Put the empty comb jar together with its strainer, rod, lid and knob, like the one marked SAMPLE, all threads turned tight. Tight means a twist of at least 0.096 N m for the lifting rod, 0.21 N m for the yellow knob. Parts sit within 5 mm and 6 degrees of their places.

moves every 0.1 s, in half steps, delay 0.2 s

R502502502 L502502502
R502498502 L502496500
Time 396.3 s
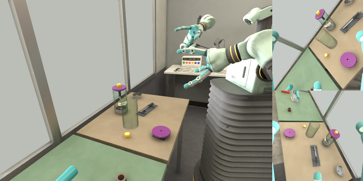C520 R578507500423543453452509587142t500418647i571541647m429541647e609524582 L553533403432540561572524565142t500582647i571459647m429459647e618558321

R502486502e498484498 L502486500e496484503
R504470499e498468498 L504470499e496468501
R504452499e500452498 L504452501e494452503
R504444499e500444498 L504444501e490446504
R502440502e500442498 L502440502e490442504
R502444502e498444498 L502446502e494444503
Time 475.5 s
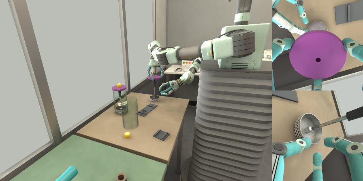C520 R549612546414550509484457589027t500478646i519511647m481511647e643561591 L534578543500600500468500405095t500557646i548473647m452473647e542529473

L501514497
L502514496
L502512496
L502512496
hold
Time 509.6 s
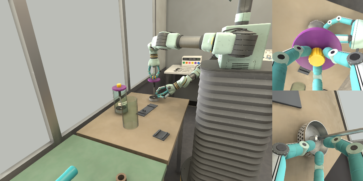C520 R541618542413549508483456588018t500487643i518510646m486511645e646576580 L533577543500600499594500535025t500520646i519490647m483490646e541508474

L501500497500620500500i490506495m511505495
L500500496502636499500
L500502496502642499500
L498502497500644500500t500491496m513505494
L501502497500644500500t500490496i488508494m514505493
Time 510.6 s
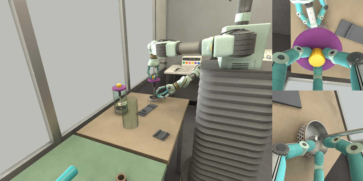C520 R541618542413549508483456588018t500486643i518510646m486511645e646576580 L533577543500600499513499401024t500519646i518489646m483490646e540519473

L501502497499644498500t500490495i487509493m515506493
L501502497499644498500t500489495i485510492m516507492
L501500497499644498500
L501502497500644500500
L501500497502644499500
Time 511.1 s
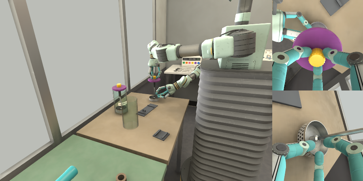C520 R541618542413549508483456588018t500486643i518510646m486511645e646576580 L533577543500600499420500441024t500519646i518490646m483490646e541525473

L501502497502644499500t500490496i487509493m515506493
L501502497500644500500t500489495i485510492m516507492
L501502497500644500500t500493497i490507495m512504495
L502500496500644500500t500491496i489508494m513505494
L500502496500644500500t500493497i490507495m512504495
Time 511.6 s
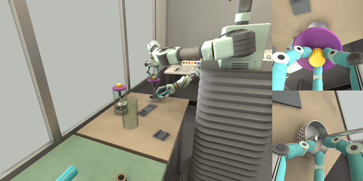C520 R541618542413549508483456588018t500486643i518510646m486511645e646576580 L533578543500600500409500541024t500519646i518490646m483490646e543530474

L500502496500644500500t500491496i488508494m513505494
L500502496500644500500t500492497i490506495m512504495
L500502496500640500500t500491496i489507494m513505494
L500502496500622500500t500489495i487508493m515506493
L500500496500598500500t500488495i485509492m516507492
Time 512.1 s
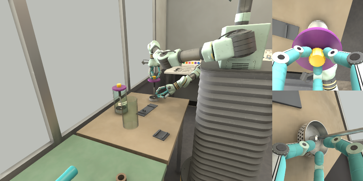C520 R541618542413549508483456588018t500486643i518510646m486511645e646576580 L533578543500600500492500600024t500519646i518490646m483490646e545534475

L501500497500560500500
L501500497500530500500
hold
Lt500490496i488508494m514505494
Lt500492497i490506495m512504495
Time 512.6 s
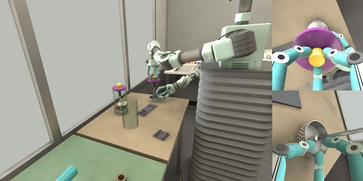C520 R541618542413549508483456588018t500486643i518510646m486511645e646576580 L533578543500600500545500589024t500519646i518490646m483490646e547537476

L500500496500494500500t500494497i493505496m509503496
R504518500 L500500496500474500500t500498499i497502499m503501499
R504520500 L500500496500446500500t500501500i500499500m499500500
R504522500 L501502497500412500500t500502500i501498500m498499500
R504524500 L501502497500384500500t500502500i502498500m497499500
R504526500 L501502497500368500500t500502500
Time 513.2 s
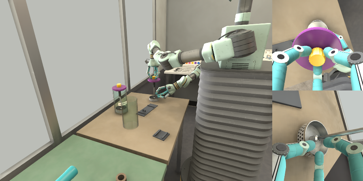C520 R541618542413549508483456588018t500487642i518510646m486512645e646576580 L533577543500600499534500594026t500521646i520490646m482490646e546536476

L499502498501360502500i501499500m498499500
L499502498500360500500
L499502498500360500500
L501500497500360500500
L501502497498360501500t500501500
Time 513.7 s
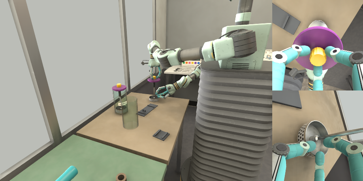C520 R541619542413549508483456588018t500488642i518510646m487513645e646576580 L533578543500600500445500583032t500524647i522488647m479489646e544532475

L499502498500358500500
L499502498500358500500
L498502497500358500500
L501502497500360500500m499499500
R507526500 L501502497500360500500
